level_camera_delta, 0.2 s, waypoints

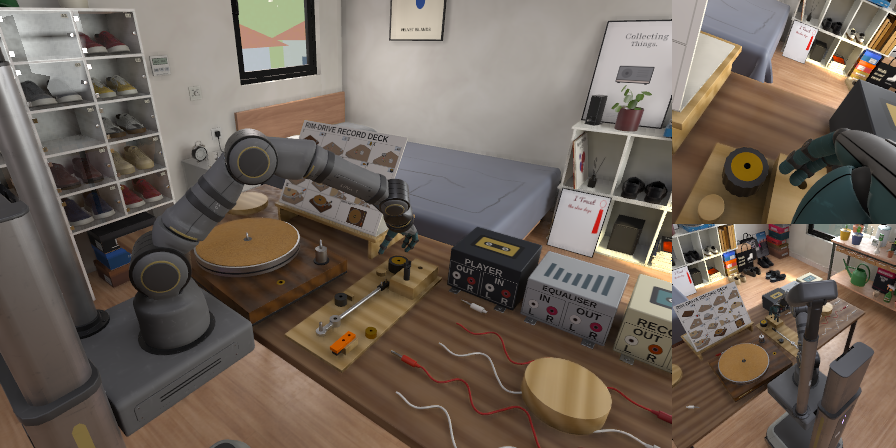R 139 519 904, -32 92 21, 83 17 53, 68, tips 12 -2 104, 18 80 105, 3 79 105. Base. Camera 1417, -1 44 90, 100 2 0

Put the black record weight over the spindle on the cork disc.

R519543546492458472499t500500500i500500500m500500500 B500500500
